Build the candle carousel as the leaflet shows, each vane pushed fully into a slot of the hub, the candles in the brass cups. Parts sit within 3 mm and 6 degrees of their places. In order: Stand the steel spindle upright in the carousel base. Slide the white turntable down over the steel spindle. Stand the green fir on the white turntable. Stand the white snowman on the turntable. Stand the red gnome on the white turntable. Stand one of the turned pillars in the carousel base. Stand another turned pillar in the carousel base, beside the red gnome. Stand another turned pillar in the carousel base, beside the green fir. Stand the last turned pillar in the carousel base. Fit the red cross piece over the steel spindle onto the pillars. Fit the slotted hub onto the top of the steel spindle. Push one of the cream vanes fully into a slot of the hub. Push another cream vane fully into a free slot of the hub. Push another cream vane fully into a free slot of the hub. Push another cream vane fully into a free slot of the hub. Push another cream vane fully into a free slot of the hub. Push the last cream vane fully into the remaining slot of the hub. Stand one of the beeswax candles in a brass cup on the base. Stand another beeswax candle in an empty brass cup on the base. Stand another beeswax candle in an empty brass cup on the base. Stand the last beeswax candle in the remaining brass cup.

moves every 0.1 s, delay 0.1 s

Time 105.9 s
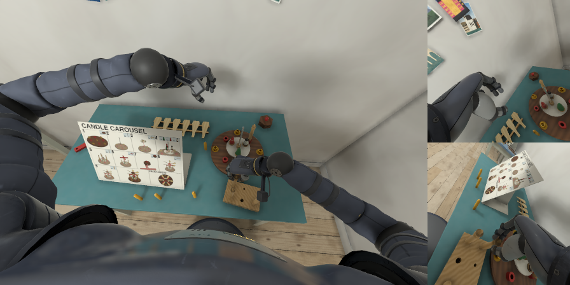C558 R521654304500600500409500541012t515531624i524557626m506559625r490540565l479539559e608610249 L492589352518597519447525419031t515476625i524431626m506431626r490460566l479461559e391560309

R500496500r500501498l500500498
R500491500
R500485500
R500482499
R500484500
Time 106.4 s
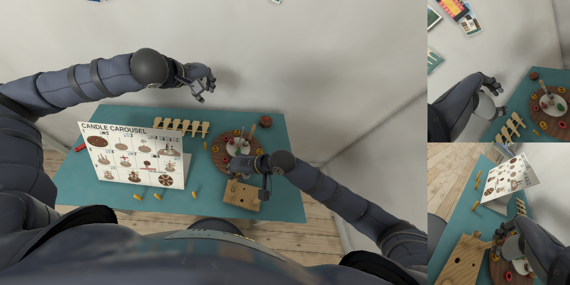C558 R521649304500600500409500541012t515532624i524557626m506559625r490541562l479539557e608609250 L492589352518597519447525419031t515476625i524431626m506431626r490460566l479461559e391560309

R500488500
R500494500
R500498500
hold
hold
R495499502
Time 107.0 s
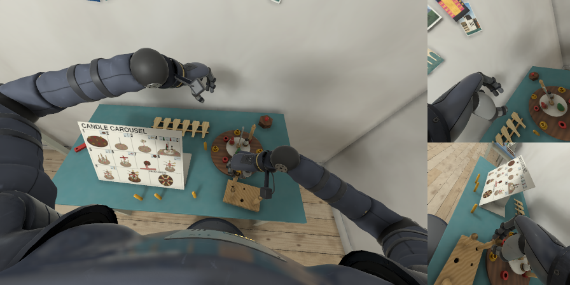C558 R521645304500600500409500541012t515532624i524557626m506559625r490541562l479539557e609608252 L492589352518597519447525419031t515476625i524431626m506431626r490460566l479461559e391560309

R490499505
R481498509
R473497515500499500500
R467495522
R466493530500499499500
